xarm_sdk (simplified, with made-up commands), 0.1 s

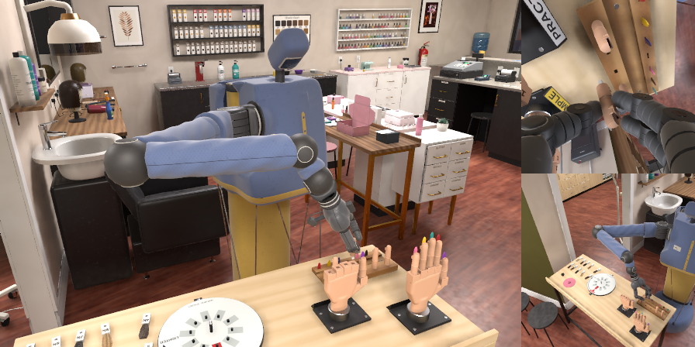R 634 -114 153, 6 50 -86, -83 51 23, 14, tips 0 -17 176, 15 13 178, -15 26 178. Base. Camera 1357 -831 767, -81 45 -36, 50 87 -2
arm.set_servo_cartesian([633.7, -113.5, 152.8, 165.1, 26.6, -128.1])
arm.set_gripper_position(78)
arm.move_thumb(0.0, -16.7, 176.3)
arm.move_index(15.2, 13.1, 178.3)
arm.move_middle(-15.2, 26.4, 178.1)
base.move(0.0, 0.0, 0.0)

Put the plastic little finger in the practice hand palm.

arm.set_servo_cartesian([651.7, -157.5, 184.3, 165.3, 26.2, -129.0])
arm.set_gripper_position(3)
arm.move_thumb(0.0, -9.1, 173.2)
arm.move_index(15.2, 2.3, 173.9)
arm.move_middle(-15.2, 26.7, 178.0)
